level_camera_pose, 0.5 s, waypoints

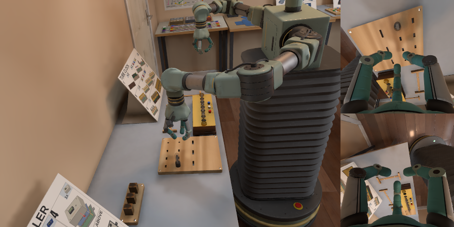R 130 532 1459, 0 100 0, 67 0 -74, 30, tips 0 -23 132, 20 11 133, -20 11 133. L -31 609 785, 0 100 0, -98 0 -20, 28, tips 0 22 146, 19 -11 146, -19 -11 147. Base. Camera 732, -6 54 84, 99 11 0
R533633615500600500567500426030t500500500i500500500m500500500 L492652446500600500402500480028t500500500i500500500m500500500 B500500500

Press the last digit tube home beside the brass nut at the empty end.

Rm501500500 L487656431500600500402500480030i501500500m499500500
